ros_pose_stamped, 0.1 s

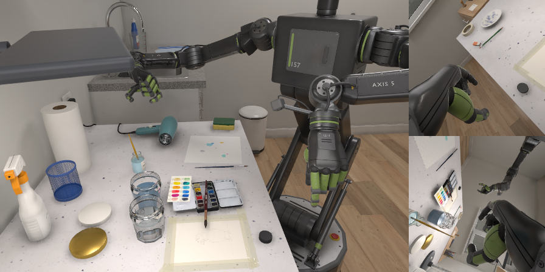R 538 -374 228, 80 47 -38, -51 86 0, 37, tips 15 11 113, 15 82 115, 7 43 74, -10 40 66, -21 39 60. L 523 221 156, -1 0 -100, -84 -54 0, 38, tips 15 -11 124, 15 -83 126, 6 -44 74, -10 -40 66, -21 -39 59. Camera 1053 384 565, -65 -60 -47, -67 74 -2
right_pose: {position: {x: 0.5383, y: -0.3738, z: 0.2276}, orientation: {x: -0.218, y: 0.802, z: 0.146, w: 0.537}}
right_gripper: {position: 0.0372}
right_thumb: {thumb_x: 0.0148, thumb_y: 0.0107, thumb_z: 0.1132}
right_index: {index_x: 0.0148, index_y: 0.0824, index_z: 0.1145}
right_middle: {middle_x: 0.0066, middle_y: 0.0434, middle_z: 0.0739}
right_ring: {ring_x: -0.0101, ring_y: 0.0401, ring_z: 0.0660}
right_little: {little_x: -0.0214, little_y: 0.0388, little_z: 0.0596}
left_pose: {position: {x: 0.5227, y: 0.2211, z: 0.1565}, orientation: {x: 0.877, y: -0.480, z: -0.003, w: 0.001}}
left_gripper: {position: 0.0377}
left_thumb: {thumb_x: 0.0149, thumb_y: -0.0106, thumb_z: 0.1243}
left_index: {index_x: 0.0148, index_y: -0.0832, index_z: 0.1257}
left_middle: {middle_x: 0.0061, middle_y: -0.0435, middle_z: 0.0744}
left_ring: {ring_x: -0.0096, ring_y: -0.0404, ring_z: 0.0662}
left_little: {little_x: -0.0214, little_y: -0.0393, little_z: 0.0593}

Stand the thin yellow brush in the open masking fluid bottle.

finished: true
